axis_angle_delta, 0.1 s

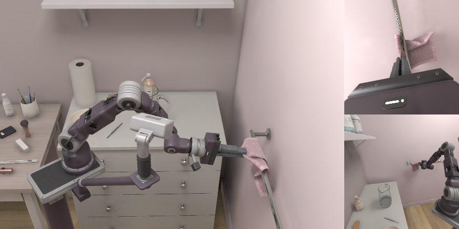R 549 -424 283, 79 -59 -17, -14 10 -99, 4. Camera -251 -1019 1211, 49 61 -62, 78 -62 1

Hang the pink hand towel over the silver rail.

position: -1.9 1.3 -3.1; rotation: -0.03 0.31 -0.95 0.3; gripper: 0.0
